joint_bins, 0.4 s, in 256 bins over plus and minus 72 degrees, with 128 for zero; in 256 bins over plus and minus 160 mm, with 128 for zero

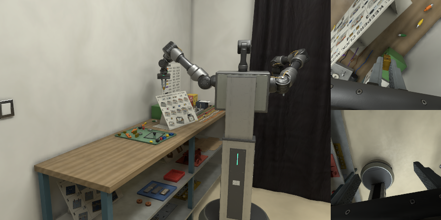R joints 124 27 -124 91 -73 30 149, 563 -270 260, 0 0 -100, 0 -100 0, 110. L joints -7 132 -18 89 -63 43 108, 344 677 316, 1 -1 -100, -21 98 -1, 14. Torso joints 763. Base. Camera -1956 -49 612, 93 29 -20, 30 -96 0

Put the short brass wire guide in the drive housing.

129 129 129 132 128 127 130 255 130 128 126 128 128 129 126 0 128 185 123 111
